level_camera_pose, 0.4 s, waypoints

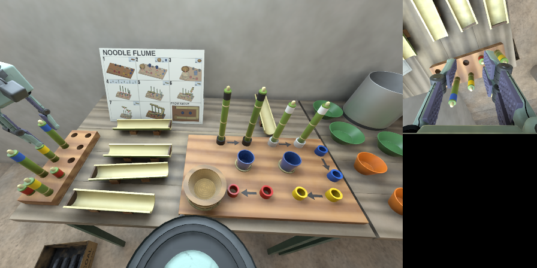R -387 285 269, 1 100 0, -38 1 -93, 41. Base. Head -8 48. Camera 518, 0 74 67, 100 0 0
R403571317501600500462501407041 B500500500 E500500

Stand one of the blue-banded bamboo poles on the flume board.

R371578314500600500462500407041
